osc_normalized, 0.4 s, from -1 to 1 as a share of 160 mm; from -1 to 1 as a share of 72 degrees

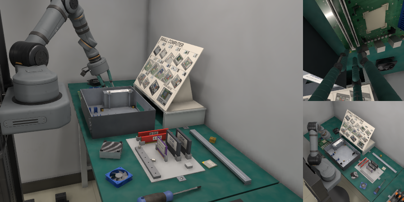R 401 405 34, 37 -5 -93, -35 92 -19, 27. Base. Camera 102 -867 491, 37 86 -35, 93 -37 5

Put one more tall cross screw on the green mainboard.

[-0.009, 0.000, -0.001, 0.000, 0.000, -0.048, 0.70, 0.000, 0.000, 0.000]
